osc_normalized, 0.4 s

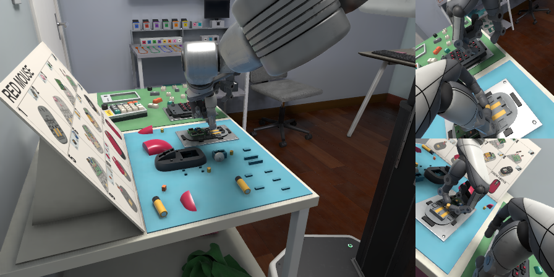R 476 -174 58, 11 12 -99, 85 50 16, 21, tips 15 25 122, 17 77 124, 7 47 81, -11 43 72. L 495 -52 27, -20 2 -98, -27 96 8, 0, tips 18 -39 123, 19 -59 124, 7 -47 74, -11 -44 66. Base. Camera 495 720 363, 1 -90 -44, -100 -1 0

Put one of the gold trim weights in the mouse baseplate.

[0.000, 0.000, 0.000, 0.000, 0.000, 0.000, 0.61, 0.000, 0.000, 0.000, 0.000, 0.000, 0.000, 0.000, 0.000, 0.000, 0.000, 0.000, 0.000, 0.055, -0.079, -0.028, 0.033, -0.017, 0.221, 1.00, 0.000, 0.000, 0.000, 0.000, 0.000, 0.000, 0.000, 0.000, 0.000, 0.000, 0.000, 0.000, 0.000, 0.000, 0.000]
